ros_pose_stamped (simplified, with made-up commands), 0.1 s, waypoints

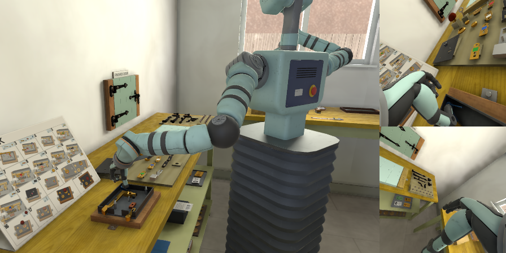R 365 -425 415, 0 0 -100, 100 0 0, 81, tips 13 -10 103, 18 89 104, 3 90 105. L 180 635 27, 0 0 -100, -98 -18 0, 26, tips 13 -13 90, 13 -67 91, 5 -36 62. Base. Camera -632 953 478, 77 -59 -27, -60 -80 2
right_pose: {position: {x: 0.3647, y: -0.4248, z: 0.4155}, orientation: {x: -0.707, y: -0.707, z: 0.000, w: 0.002}}
right_gripper: {position: 0.0806}
right_thumb: {thumb_x: 0.0126, thumb_y: -0.0103, thumb_z: 0.1033}
right_index: {index_x: 0.0178, index_y: 0.0890, index_z: 0.1043}
right_middle: {middle_x: 0.0034, middle_y: 0.0896, middle_z: 0.1053}
left_pose: {position: {x: 0.1798, y: 0.6346, z: 0.0273}, orientation: {x: 0.768, y: -0.641, z: 0.001, w: 0.002}}
left_gripper: {position: 0.0263}
left_thumb: {thumb_x: 0.0126, thumb_y: -0.0126, thumb_z: 0.0904}
left_index: {index_x: 0.0132, index_y: -0.0666, index_z: 0.0914}
left_middle: {middle_x: 0.0055, middle_y: -0.0364, middle_z: 0.0621}
base: {forward: 0.0000, left: 0.0000, turn_left: 0.000}

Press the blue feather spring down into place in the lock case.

right_pose: {position: {x: 0.3647, y: -0.4248, z: 0.4155}, orientation: {x: -0.707, y: -0.707, z: 0.000, w: 0.001}}
left_pose: {position: {x: 0.1798, y: 0.6346, z: 0.0213}, orientation: {x: 0.768, y: -0.641, z: -0.003, w: -0.001}}
left_thumb: {thumb_x: 0.0130, thumb_y: -0.0117, thumb_z: 0.0908}
left_index: {index_x: 0.0131, index_y: -0.0667, index_z: 0.0913}
left_middle: {middle_x: 0.0055, middle_y: -0.0362, middle_z: 0.0620}
